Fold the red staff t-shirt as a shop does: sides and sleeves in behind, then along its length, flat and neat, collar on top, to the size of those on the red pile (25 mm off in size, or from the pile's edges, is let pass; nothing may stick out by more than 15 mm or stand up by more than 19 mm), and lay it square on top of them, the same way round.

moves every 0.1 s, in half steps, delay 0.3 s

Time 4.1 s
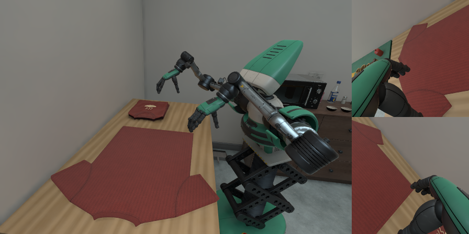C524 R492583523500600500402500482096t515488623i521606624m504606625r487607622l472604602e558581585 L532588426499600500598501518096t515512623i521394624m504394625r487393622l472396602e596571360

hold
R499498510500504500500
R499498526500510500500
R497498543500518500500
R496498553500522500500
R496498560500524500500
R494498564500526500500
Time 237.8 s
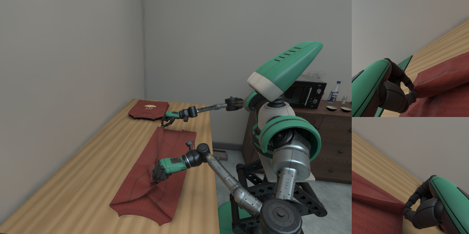C524 R486648538450586510416449516000t515540623i516555625m507545563r490543556l478542551e606615570 L487639398451586484583552520000t515460622i516445624m506455562r490457556l478458551e574612336

R503506500502500507500 L507528498502492507500
R503506500500500506500 L506524500502494507500
R501506498500500506500 L506520500500496506500
L503512500
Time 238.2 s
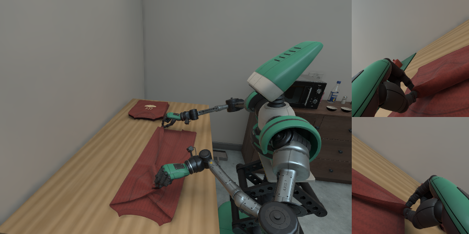C524 R487649538445583511419444516000t515540623i516555625m507545563r490543556l478542551e608617569 L489645398447583481579556524000t515460622i516445624m506455562r490457556l478458551e575616337

hold
L500500500
hold
hold
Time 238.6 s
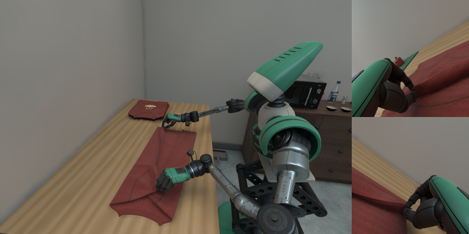C524 R487651537442581511421441515000t515540623i516555625m507545563r490543556l478542551e609618569 L490649397445581480576559527000t515460622i516445624m506455562r490457556l478458551e575618338

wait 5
R502498501
R503498500t501508498i501491497 L502498501i501507498
R504496498t501505499i501494498m499500502r500499502l500499501 L503496500500498500500t501495499i501506498
R504496498t500498500i500501500m499499504r500498506l501498505 L504496501t501496499i501505498
Rt500492501i499506501m499499509r500498505 Lt501499500i501502499m500500502r500501502l500501501
R503498500t500494501i499505501m500499506r500498507 L503496503t500505501i499497501m500501507r500501504l501502505
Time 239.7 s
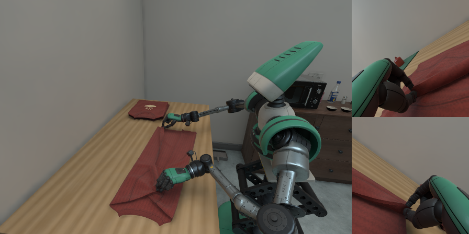C524 R487650538442581511421441515000t515540623i516555625m507545563r490543556l478542551e609618569 L490649397445581480576559527000t515460622i516445624m506455562r490457556l478458551e575618338

R503494500498500496500t500491501i499508500r500499505l500500502 L502494501501500496500t500510502i499492502m500501510r500503507l501503506
R503488500498500490500t500497500i500502500m500500502l500500502 L500490503504502493500r500502508l501501507
R500482500498500485500t500494500i499505500m500500502r500500502 L500486503505504488500t500509501i499492501m500500505
R500482500496500483500t500498500i499502500m500500502l500500502 L502484504506504484500t500503500i499498500r500500502
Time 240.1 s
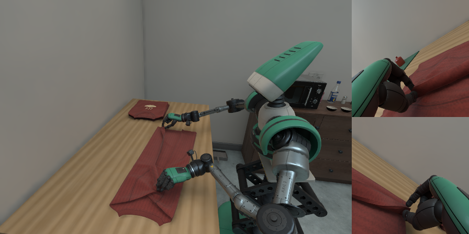C524 R487650537442581511421441515002t515535624i516560626m506544570r490541562l479540556e610618569 L491649398445581480576559528000t515461623i517444624m506456565r490458558l478460552e575619338

R499480502497500482500t500495500i499505500m500500502 L503482503506504481500t500505500i499495500m500500502r500500501l500500501
R500482500497500482500t500499500i500502500m500500502 L503482503506504481500t500501500i500499500r500500501
R498480499496500480500t500495500i500506500l501499501e480476501 L500482503505504483500t500505500i500495500e490480496
R498480499495500482500t500498500i500502500 L500484503505504483500t500502500i500499500
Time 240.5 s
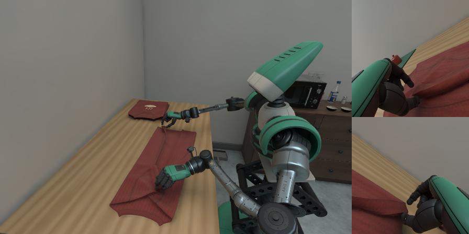C524 R488647537450586510416449517010t515529624i515564626m506544572r490540566l478540558e608615570 L491647398451586483581552528010t515471624i515435626m506456573r490460565l479461559e575617337

R500480500498500485500t500494500i500505500 L500484503505502486500t500506500i500494500
R501486498498500487500 L502488501505502488500t500504500
Ri500503500 L502492501504502493500
R500496500500500497500
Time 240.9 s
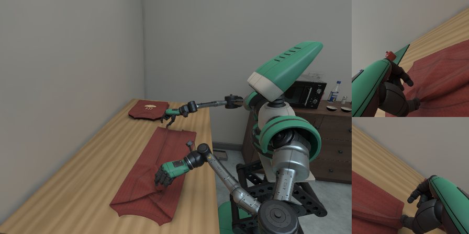C524 R488644537461592507410460518016t515525624i515569625m506544574r490540566l479539559e604611570 L491643399462592487587540528016t515475624i515432626m506456574r490460566l479461559e573613337

L500498500
hold
Lt500502500i499498500
L499498502498506499500
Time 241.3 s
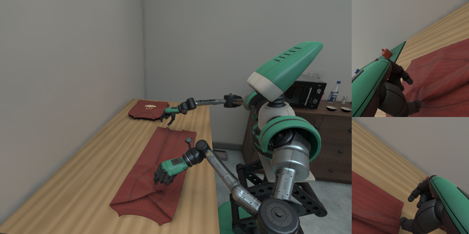C524 R488642537466594507408466518021t515521624i515572626m506544574r490540566l479539559e602610570 L492642400467594490590534528022t515478624i515428626m506456574r490460566l479461559e573612337

L498496506497514497500i500499500
L496494507498518496500t500503500i500497500
L496494507498522496500i500498500
L496496507497524495500t500504500i500496500
L495496509497526495500t500502500i500499500
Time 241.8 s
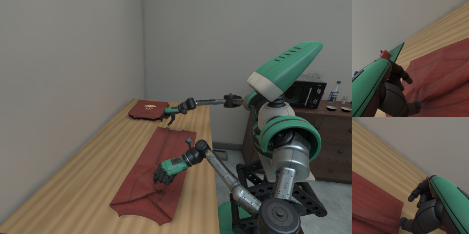C524 R488642537467594507408466518022t515521624i515572626m506544574r490540566l479539559e602609570 L491642400468594491591534523024t515480624i515426626m506456574r490460566l479461559e573611336

L494494510498528493500t500505500i500496500
L492494509498530493500t500502500i500499500
L494496510497530495500t501505500i500495500
L494496510497532495500t501501500i500498500
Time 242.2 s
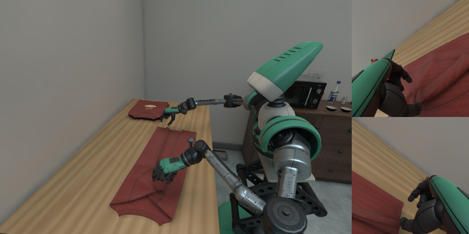C524 R488642537467594507408466518022t515521624i515572626m506544574r490540566l479539559e602610570 L490641402470595494595530507029t515483624i515423626m506456574r490460566l479461559e574608334

L492498512498534493500t500505500i500494500
L492498512497536492500t500502500i500498500
L492500512497536492500t500506500i500495500
L491498513497536492500t500503500i500498500
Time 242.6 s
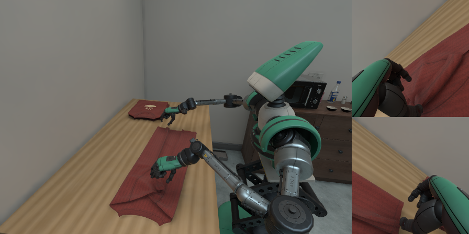C524 R488642537467594507408466518022t515521624i515572626m506544574r490540566l479539559e602610570 L489640404474596497596526486035t515487624i515419626m506456574r490460566l479461559e576605333

L492500515498536493500t500506500i500495500
L492502515498536493500t500503500i500497500
L492502515497536492500t500505500i500495500
L491502513497536492500
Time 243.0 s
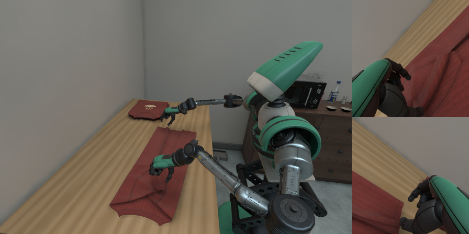C524 R488642537467594507408466518022t515521624i515572626m506544574r490540566l479539559e602609570 L487640407479598500590519462041t515492624i515415626m506456574r490460566l479461559e575604333

L491504513495536493500t500505500i500495500
L492504512497536495500
L494504513498534493500t500504500i500496500
L494506513497532492500t500504500i500497500
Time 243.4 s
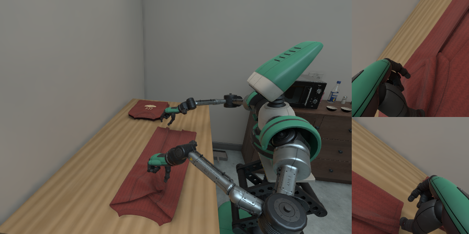C524 R488642537467594507408466518022t515521624i515572626m506544574r490540566l479539559e602609570 L486641410485599502579513440049t515497624i515410626m506456574r490460566l479461559e572606335

L494506513495532493500t500504500i500496500e472508523
L492506512497532495500t500503500
L492506509498530496500t500503500i500497500
L494506510497526495500t500503500i500497500
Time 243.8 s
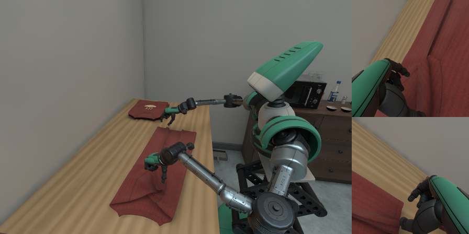C524 R488642537467594507408466518022t515521624i515572626m506544574r490540566l479539559e602609570 L484642412491600503563508423056t515501624i515405626m506456574r490460566l479461559e567609339

L494506510497524495500t500504500i500497499
L495506509497522495500i500497499
L496508507498520496500t500503500i500496499
L496506507498518496500
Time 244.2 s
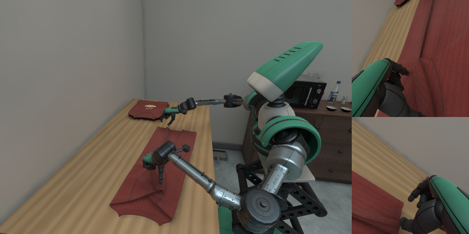C524 R488642537467594507408466518022t515521624i515572626m506544574r490540566l479539559e602610570 L483644414496600502546503411062t515506624i515400626m506456574r490460566l479461559e561611344

hold
hold
hold
L501502498500502500500
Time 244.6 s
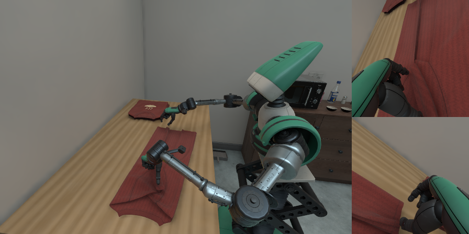C524 R488642537467594507408466518022t515521624i515572626m506544574r490540566l479539559e602610570 L482646416499600500532501405067t515510624i515398625m506456574r490460566l479461559e557612349

L500508500
L500512500500502500500
L500512500500502500500
L501512498500504500500
L501512498
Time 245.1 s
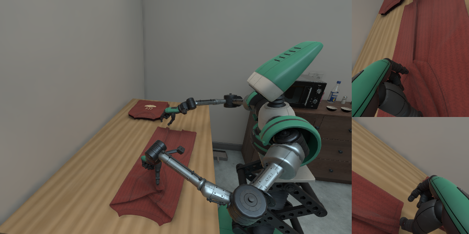C524 R488642537467594507408466518022t515521624i515572626m506544574r490540566l479539559e602610570 L482646416500600500530500405068t515510624i515397625m506456574r490460566l479461559e556612350

L500512500500504500500
L500510500
L504506501
L507500501
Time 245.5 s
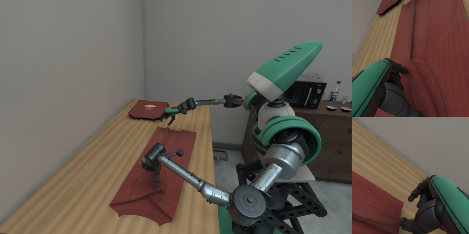C524 R488642537467594507408466518022t515521624i515572626m506544574r490540566l479539559e602610570 L482649416500600500528500404068t515510624i515397625m506456574r490460566l479461559e556613350

L509498502
L510498504
L510500504
L513500503
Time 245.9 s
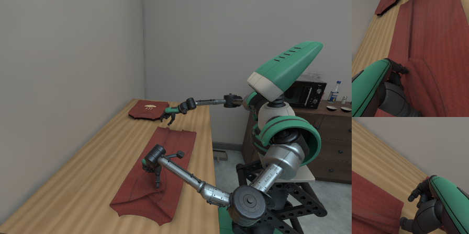C524 R488642537467594507408466518022t515521624i515572626m506544574r490540566l479539559e602610570 L483651416500600500527500404068t515510624i515397625m506456574r490460566l479461559e557614350

L513500503
L513500503
L512498505
L510498504
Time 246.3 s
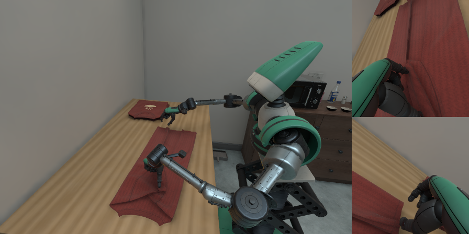C524 R488642537467594507408466518022t515521624i515572626m506544574r490540566l479539559e602610570 L485651417500600500527500404068t515510624i515397625m506456574r490460566l479461559e558614349

L509500502
L509500502
hold
hold
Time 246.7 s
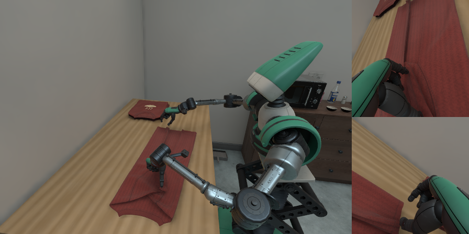C524 R488642537467594507408466518022t515521624i515572626m506544574r490540566l479539559e602610570 L487650418500600500527500404068t515510624i515397625m506456574r490460566l479461559e559614348

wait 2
L504500501
L507500501
L510500501
L510500504
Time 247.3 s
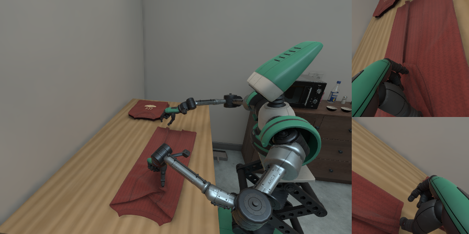C524 R488642537467594507408466518022t515521624i515572626m506544574r490540566l479539559e602610570 L488651418500600500527500404068t515510624i515397625m506456574r490460566l479461559e559614347

L512500505
L513500503
L513500503
L513500503
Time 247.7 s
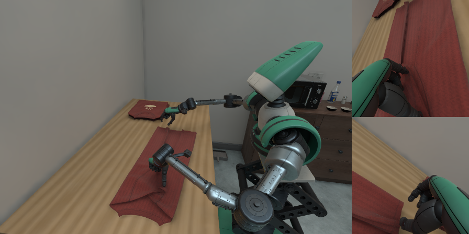C524 R488642537467594507408466518022t515521624i515572626m506544574r490540566l479539559e602610570 L490651419500600500527500404068t515510624i515397625m506456574r490460566l479461559e560614347

L514500505
L513500503
L513500503
L511500502
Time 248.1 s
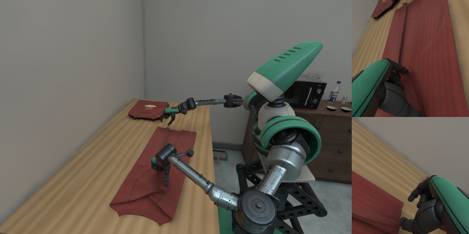C524 R488642537467594507408466518022t515521624i515572626m506544574r490540566l479539559e602610570 L492651420500600500527500404068t515510624i515397625m506456574r490460566l479461559e561614345

L509500502
L507500504
L506500502
hold
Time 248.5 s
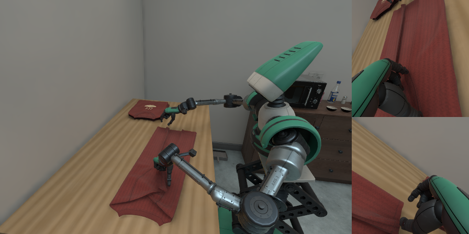C524 R488642537467594507408466518022t515521624i515572626m506544574r490540566l479539559e602610570 L495651420500600500527500404068t515510624i515397625m506456574r490460566l479461559e563613344

hold
hold
L500492500
L500484500
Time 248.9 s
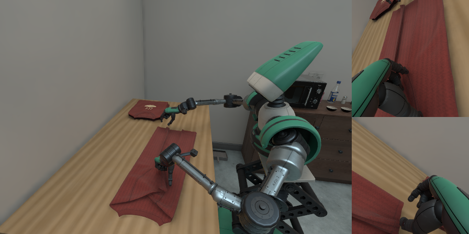C524 R488642537467594507408466518022t515521624i515572626m506544574r490540566l479539559e602610570 L496651421500600500527500404068t515510624i515397625m506456574r490460566l479461559e563613344

L497478500
L497478500
L496478499
L494478498
L490480496
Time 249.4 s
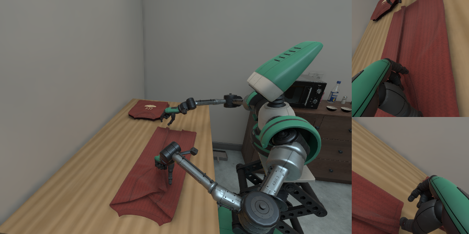C524 R488642537467594507408466518022t515521624i515572626m506544574r490540566l479539559e602610570 L496649421500600500527500404068t515510624i515397625m506456574r490460566l479461559e563613344

L486484495
L478486494
L473490492
L471494491e485494511
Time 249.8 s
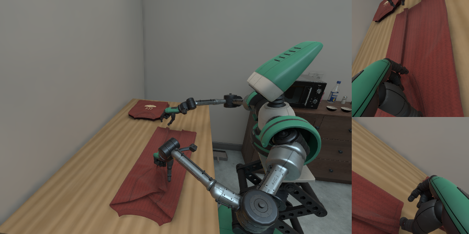C524 R488642537467594507408466518022t515521624i515572626m506544574r490540566l479539559e602610570 L494645420500600500527500404068t515510624i515397625m506456574r490460566l479461559e561612345

L470500489
L471504491
L474508493
L481510494
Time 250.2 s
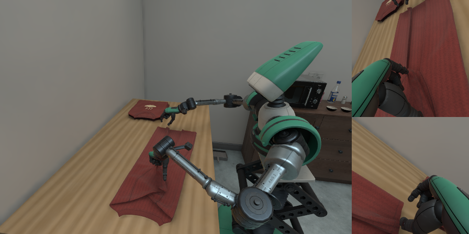C524 R488642537467594507408466518022t515521624i515572626m506544574r490540566l479539559e602610570 L489643419500600500527500404068t515510624i515397625m506456574r490460566l479461559e559611347

L488512495
L494514498
L496518499
L498518499
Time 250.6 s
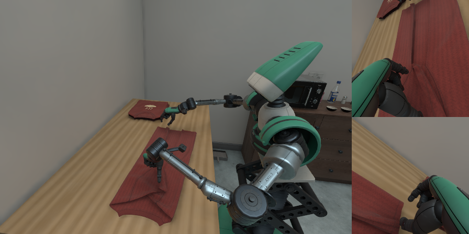C524 R488642537467594507408466518022t515521624i515572626m506544574r490540566l479539559e602610570 L484644417500600500527500404068t515510624i515397625m506456574r490460566l479461559e556612350

L500518500
L504512501
L509504502
L511498502
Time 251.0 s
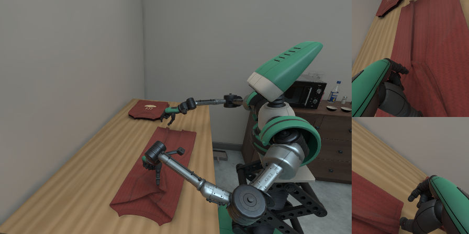C524 R488642537467594507408466518022t515521624i515572626m506544574r490540566l479539559e602610570 L483648417500600500527500404068t515510624i515397625m506456574r490460566l479461559e556613350

L513498503
L514500505
L514502505
L517502505
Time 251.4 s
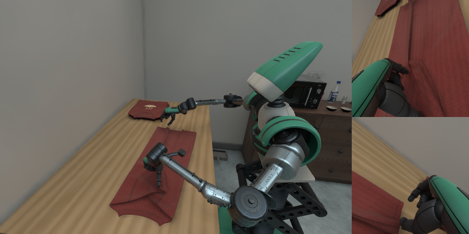C524 R488642537467594507408466518022t515521624i515572626m506544574r490540566l479539559e602610570 L484649417500600500527500404068t515510624i515397625m506456574r490460566l479461559e557613349

L517502505
L517500505
L519502506
L519502506
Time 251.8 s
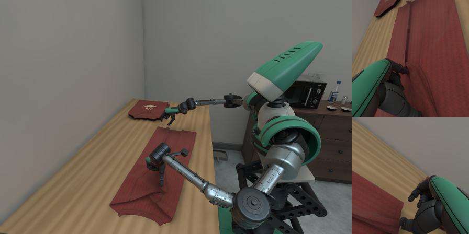C524 R488642537467594507408466518022t515521624i515572626m506544574r490540566l479539559e602610570 L487650418500600500527500404068t515510624i515397625m506456574r490460566l479461559e559613348

L519502506
L519502506
L519502506
L517502505
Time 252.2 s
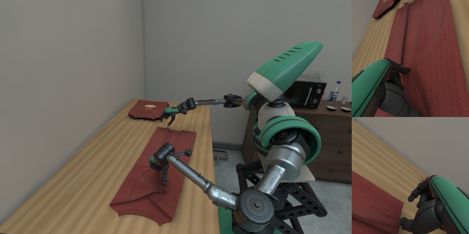C524 R488642537467594507408466518022t515521624i515572626m506544574r490540566l479539559e602610570 L491650419500600500527500404068t515510624i515397625m506456574r490460566l479461559e561613346

L517502505
L517502505
L516500506
L514500505
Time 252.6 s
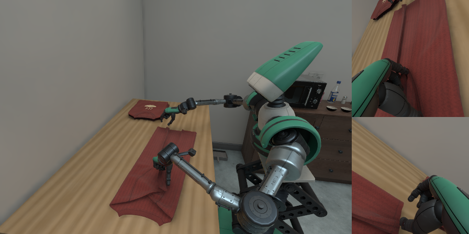C524 R488642537467594507408466518022t515521624i515572626m506544574r490540566l479539559e602610570 L494650420500600500527500404068t515510624i515397625m506456574r490460566l479461559e562613345

L513502503
L511502502
L509500502
L506498502
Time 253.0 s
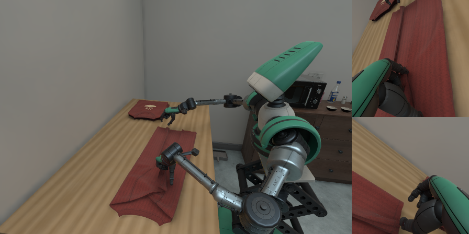C524 R488642537467594507408466518022t515521624i515572626m506544574r490540566l479539559e602610570 L498651421500600500527500404068t515510624i515397625m506456574r490460566l479461559e564613343

hold
hold
hold
hold
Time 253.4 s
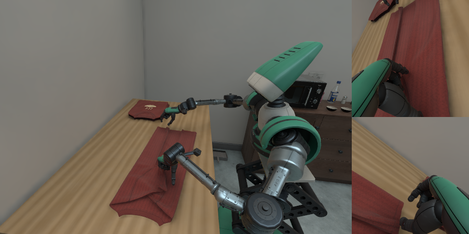C524 R488642537467594507408466518022t515521624i515572626m506544574r490540566l479539559e602610570 L499651422500600500526500404068t515510624i515397625m506456574r490460566l479461559e564613342

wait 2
L501488496498492499500t500498500i500501500
L501476493498486499500t500496501i500503501
L501468490500482500500t500495501i500503501
L501468490500480500500t500491502i500508502m500500498r500500498l500500498
L501476490500478500500t500497500i500504500m499500500r499500500l500500501
L501486490500476500500t500500501i500501500m500500499r500500499l501500500
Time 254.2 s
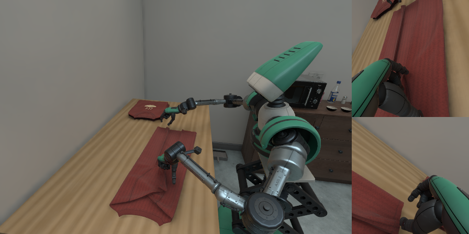C524 R488642537467594507408466518022t515521624i515572626m506544574r490540566l479539559e602610570 L499649421500600500531500405066t515509624i515398625m506456574r490460566l479461559e565612342

L499494489498474499500t500504499m500500501r500500501l500500501
L498496487498472499500t500501499i500503499
L496496489498472499500t500500499i500504500
L496496489498470499500t500498499
